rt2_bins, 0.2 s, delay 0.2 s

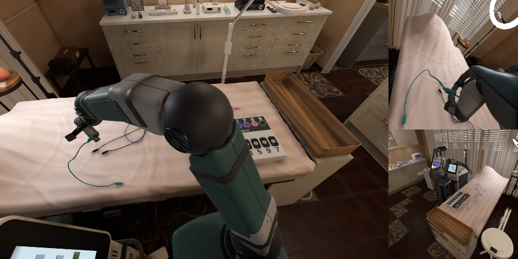R 485 443 293, -3 3 -100, 75 66 0, 2, tips 18 34 106, 18 57 108, 6 45 63. Base. Head -12 49. Camera 16 157 798, 64 -14 -75, -21 -98 0

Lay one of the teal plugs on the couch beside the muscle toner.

0 123 119 165 127 126 129 255 128 128 128 128 128 128 128 128 128 128 128 128 128 128
